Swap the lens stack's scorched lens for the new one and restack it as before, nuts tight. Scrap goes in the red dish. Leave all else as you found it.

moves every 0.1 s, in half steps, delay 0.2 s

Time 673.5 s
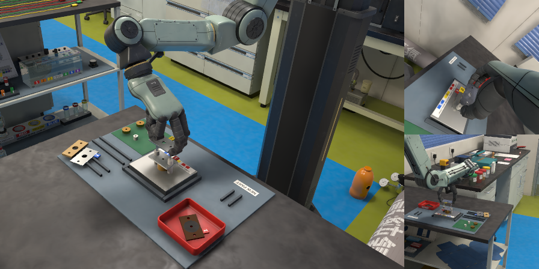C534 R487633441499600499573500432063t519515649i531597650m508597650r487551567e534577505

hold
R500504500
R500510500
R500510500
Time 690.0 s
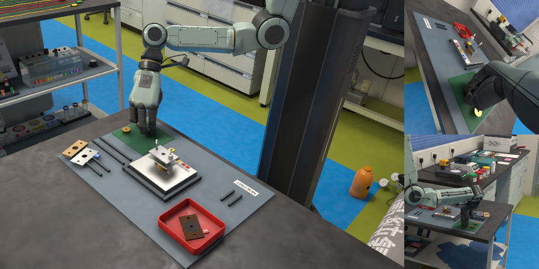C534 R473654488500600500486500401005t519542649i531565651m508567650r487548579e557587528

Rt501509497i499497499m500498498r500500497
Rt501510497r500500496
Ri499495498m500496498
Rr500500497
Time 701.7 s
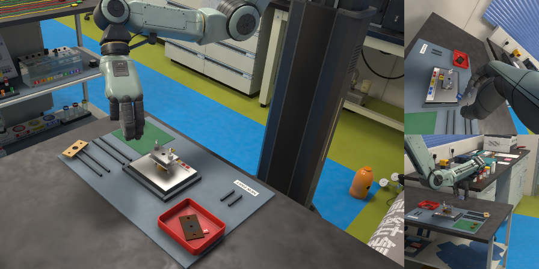C534 R469625445498600500537501407063t519514649i531595650m508596650r487551568e530576509

R570508484499452498500
R555520489501464498500
R529528494501480498500
R510528497
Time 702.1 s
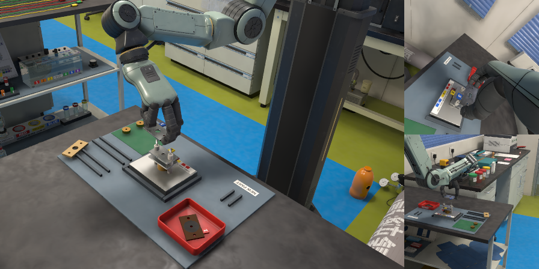C534 R485625442499600500569501428063t519514649i531595650m508596650r487551568e533576505

R500522500
R500514500
hold
R500500500
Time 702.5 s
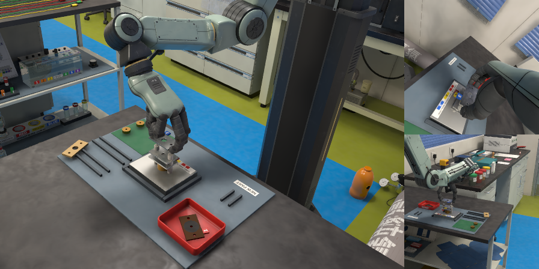C534 R488631441500600500573500432063t519514649i531596650m508596650r487551568e534577504

hold
hold
R500502500498500501500
R500506500496500501500
R500510500
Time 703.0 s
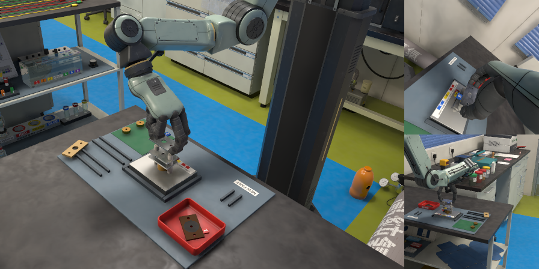C534 R488631441500600500573500432063t519514649i531596650m508596650r487551568e534577504

R500510500
R500506500
hold
hold
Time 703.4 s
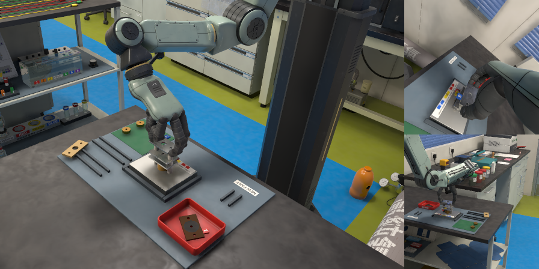C534 R488633441499600499573500432063t519514649i531596650m508596650r487551568e534577505

R500504500
R500510500
R500512500
R500508500
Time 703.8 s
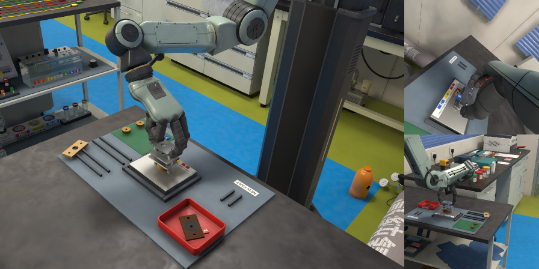C534 R488635441499600499573500432063t519514649i531596650m508596650r487551568e534577505

R500506500
hold
hold
R498502499
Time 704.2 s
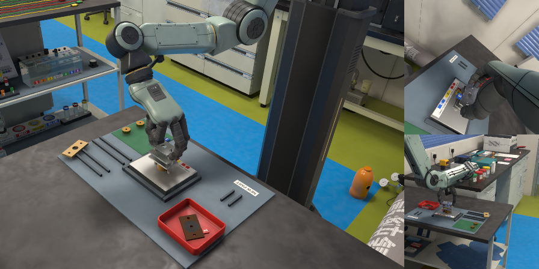C534 R488636441499600498573500432063t519514649i531595650m508596650r487551568e534577505

hold
R501502502
R503500503
R501498504
R498498501
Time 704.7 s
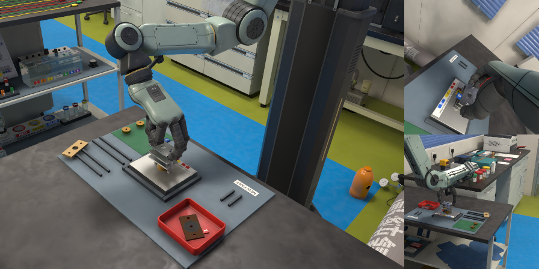C534 R487636441499600499573500432063t520513649i531596650m508596650r487551568e534577505

R499500498
R503500495
R503500497
R500502500
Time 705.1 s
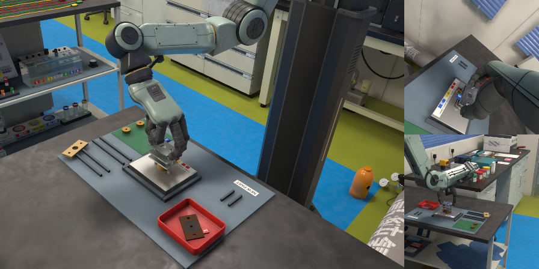C534 R487636441499600499573500432063t520513649i530596650m508596650r487551568e534577505

hold
hold
hold
R501504502
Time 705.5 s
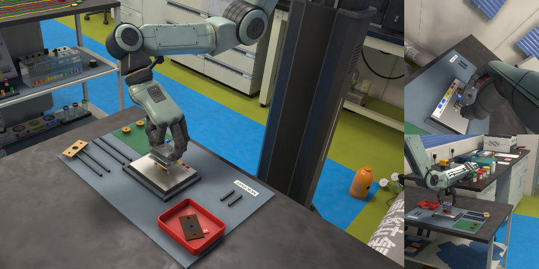C534 R488636441499600499573500432063t520513649i530595650m508596650r487551568e534577505

R501508502
hold
hold
hold
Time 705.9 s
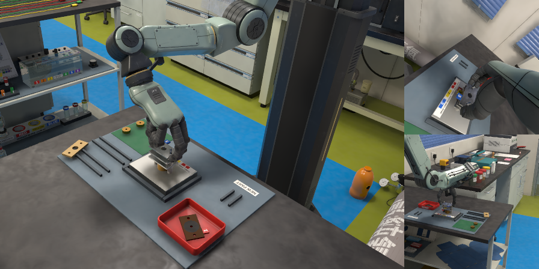C534 R488637441499600499573499432063t520513649i530595650m508596650r487551568e535577505

R500502500t500511499i500495499m500496499r500501500
Rt500504500i500498500m500499500
Rt500499500i500501500m500501500r500499500
R500500500r500499500
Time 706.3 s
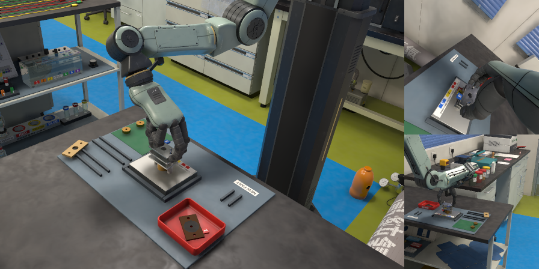C534 R488637441499600499573500432065t519513649i531596650m508596650r487551568e535577505

Rt500499500i500501500m500501500
R500498500t500499500i500501500m500501500
R500484500t500497500i500503500m500503500
R500466500t500494500i500507500m500507500r500499503
R500450500t500493500i500510500m500509500r500499506
R496444501500502500500t500496500i500507500r500498509
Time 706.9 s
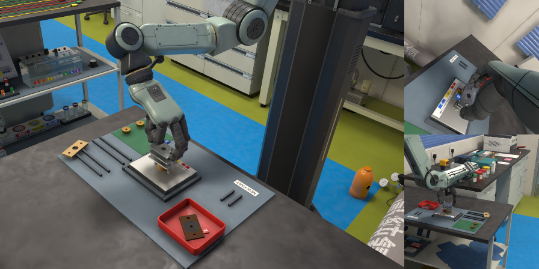C534 R488635441499600499573500432071t519510649i531599650m508599650r487550568e535577505

R471454508500516500500r500499507
R442470516499532498500r500500505
R422486524499544498500r500500503
R409500530502550499500
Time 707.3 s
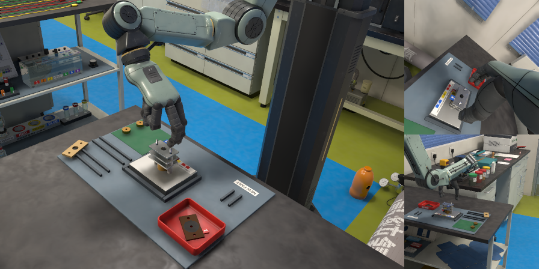C534 R485625442499600499569500428084t519504649i531607650m509607650r487548576e534577505

R407508530502554499500
R406514528500554500500
R406520528500554500500
R406524528501554502500
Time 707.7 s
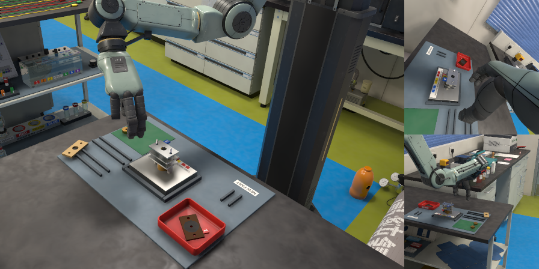C534 R463624448500600499533499406084t519504649i531607650m508607650r487548579e527574509

R407532530501552502500
R411540529501550502500
R416548526501548504500
R423556523501546504500
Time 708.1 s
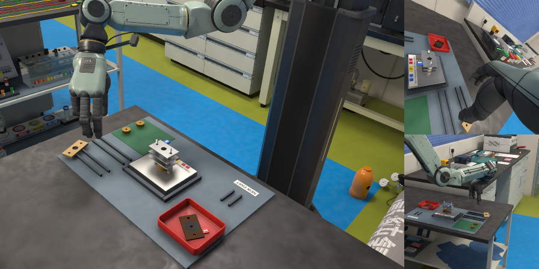C534 R445629454501600500499500400084t519504649i531607650m508607650r487548579e521571512

R442560516501534502500
R464560512501522502500
R481548507
R494532502501504504500
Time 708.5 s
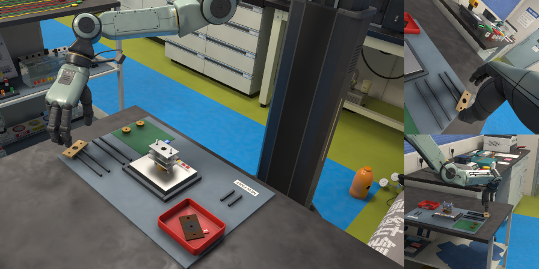C534 R429641459502600500467500406084t519504649i531607650m508607650r487548579e514567513

R502516499
R502506499
hold
hold
